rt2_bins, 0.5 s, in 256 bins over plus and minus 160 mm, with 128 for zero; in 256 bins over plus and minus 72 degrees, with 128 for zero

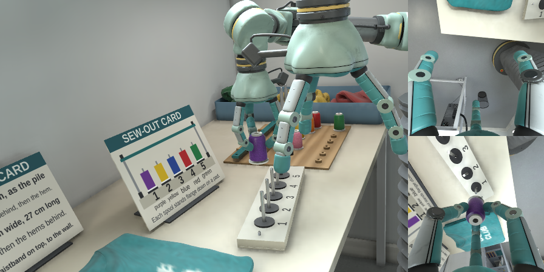R 565 -35 216, 0 0 -100, -4 100 0, 32, tips 0 -24 146, 21 12 146, -21 12 146. L 554 320 321, 0 0 -100, 0 -100 0, 142, tips 0 82 147, 71 -41 147, -71 -41 147. Camera 753 822 506, -9 -95 -29, -99 12 -11

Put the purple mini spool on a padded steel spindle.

0 127 128 101 128 128 128 224 128 128 128 128 128 128 128 128 128 128 128 128 128 128 128 0 128 128 128 128 128 128 128 128 128
